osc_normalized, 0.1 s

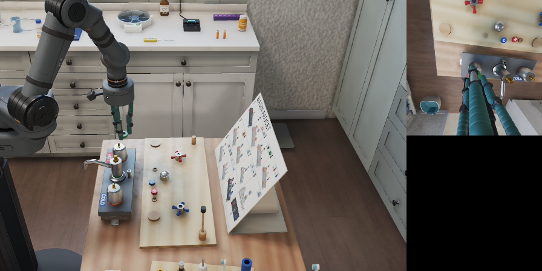R 384 93 158, 1 1 -100, 76 -65 0, 32. Base. Camera 532 -1168 1093, 9 79 -60, 100 -8 4

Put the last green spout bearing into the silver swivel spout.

[-0.019, -0.136, 0.035, -0.002, 0.001, 0.005, 0.58, 0.000, 0.000, 0.000]
